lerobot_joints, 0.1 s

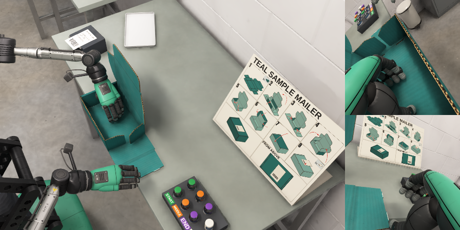R joints -15 72 -30 133 -32 -61 121, 398 -277 890, 54 10 -84, 77 -45 45, 52, tips 15 14 124, 21 80 125, 4 81 125, -12 81 121, -27 83 109. L joints 43 26 -53 82 76 -68 -55, 463 26 837, 0 -1 -100, 0 100 -1, 52, tips 15 -13 124, 21 -80 125, 4 -81 125, -12 -81 122, -27 -83 109. Torso joints 316. Base. Camera 244 -849 1947, 30 53 -79, 86 -51 -1
{"right_j1.pos": -15.3, "right_j2.pos": 72.0, "right_j3.pos": -30.2, "right_j4.pos": 133.0, "right_j5.pos": -32.1, "right_j6.pos": -61.2, "right_j7.pos": 120.6, "right_grip.pos": 54, "right_thumb_x.pos": 14.7, "right_thumb_y.pos": 13.9, "right_thumb_z.pos": 123.9, "right_index_x.pos": 20.8, "right_index_y.pos": 80.3, "right_index_z.pos": 125.1, "right_middle_x.pos": 4.1, "right_middle_y.pos": 80.5, "right_middle_z.pos": 125.0, "right_ring_x.pos": -12.3, "right_ring_y.pos": 81.2, "right_ring_z.pos": 121.5, "right_little_x.pos": -27.3, "right_little_y.pos": 82.7, "right_little_z.pos": 109.1, "left_j1.pos": 43.5, "left_j2.pos": 25.9, "left_j3.pos": -52.6, "left_j4.pos": 81.7, "left_j5.pos": 75.7, "left_j6.pos": -68.4, "left_j7.pos": -55.4, "left_grip.pos": 54, "left_thumb_x.pos": 15.2, "left_thumb_y.pos": -13.1, "left_thumb_z.pos": 123.8, "left_index_x.pos": 20.6, "left_index_y.pos": -79.9, "left_index_z.pos": 125.3, "left_middle_x.pos": 4.1, "left_middle_y.pos": -80.9, "left_middle_z.pos": 125.1, "left_ring_x.pos": -12.3, "left_ring_y.pos": -80.8, "left_ring_z.pos": 121.6, "left_little_x.pos": -27.5, "left_little_y.pos": -83.1, "left_little_z.pos": 109.3, "t1.pos": 316.4, "forward.pos": 0.0, "left.pos": 0.0, "turn_left.pos": 0.0}

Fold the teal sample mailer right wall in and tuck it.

{"right_j1.pos": -15.7, "right_j2.pos": 64.2, "right_j3.pos": -33.1, "right_j4.pos": 128.1, "right_j5.pos": -40.2, "right_j6.pos": -65.2, "right_j7.pos": 121.2, "right_grip.pos": 54, "right_thumb_x.pos": 14.8, "right_thumb_y.pos": 13.8, "right_thumb_z.pos": 123.9, "right_index_x.pos": 20.8, "right_index_y.pos": 79.8, "right_index_z.pos": 125.1, "right_middle_x.pos": 4.2, "right_middle_y.pos": 80.7, "right_middle_z.pos": 125.0, "right_ring_x.pos": -12.3, "right_ring_y.pos": 81.3, "right_ring_z.pos": 121.5, "right_little_x.pos": -27.3, "right_little_y.pos": 82.4, "right_little_z.pos": 108.7, "left_j1.pos": 43.2, "left_j2.pos": 24.9, "left_j3.pos": -53.7, "left_j4.pos": 79.3, "left_j5.pos": 74.5, "left_j6.pos": -67.8, "left_j7.pos": -56.1, "left_grip.pos": 59, "left_thumb_x.pos": 13.2, "left_thumb_y.pos": -14.6, "left_thumb_z.pos": 124.2, "left_index_x.pos": 21.4, "left_index_y.pos": -89.9, "left_index_z.pos": 125.5, "left_middle_x.pos": 3.1, "left_middle_y.pos": -80.9, "left_middle_z.pos": 126.3, "left_ring_x.pos": -12.2, "left_ring_y.pos": -80.4, "left_ring_z.pos": 121.6, "left_little_x.pos": -27.5, "left_little_y.pos": -83.1, "left_little_z.pos": 109.3, "t1.pos": 315.6, "forward.pos": 0.1, "left.pos": -0.1, "turn_left.pos": 0.0}
